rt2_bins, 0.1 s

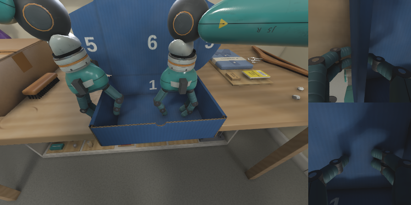R 453 -61 770, 1 -1 -100, 9 -100 1, 40, tips 0 -29 146, 12 28 147, -12 28 147. L 434 130 782, 1 -21 -98, 6 -98 21, 24, tips 0 19 145, 12 -22 146, -12 -21 146. Base. Head 0 42. Camera 190 0 1040, 74 0 -67, 0 -100 0

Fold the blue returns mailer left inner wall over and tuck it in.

0 128 128 128 128 128 128 159 128 128 128 128 128 128 128 128 128 128 129 128 128 128 128 240 128 120 124 128 134 126 128 134 126 128 128 128 128 128
